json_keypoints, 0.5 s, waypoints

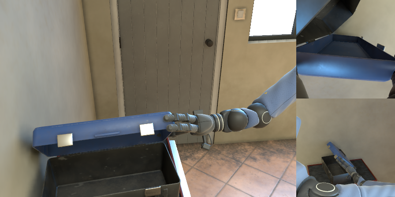R 859 66 214, 62 78 0, -56 45 69, 152, tips 0 -113 162, 15 115 162, -15 110 165. Camera 388 669 725, 58 -67 -46, -77 -64 -2
{"arm": {"points": [784.7, -27.8, 214.5, 907.7, 27.6, 154.3, 810.4, 105.2, 273.4], "thumb": [0.0, -112.7, 161.7], "index": [15.2, 115.4, 161.8], "middle": [-15.2, 110.0, 164.8]}}

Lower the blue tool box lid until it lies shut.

{"arm": {"points": [781.5, -24.9, 213.0, 906.6, 29.4, 156.2, 803.5, 110.4, 268.0], "thumb": [0.0, -87.3, 174.0], "index": [15.2, 98.3, 171.8], "middle": [-15.2, 92.8, 173.4]}}
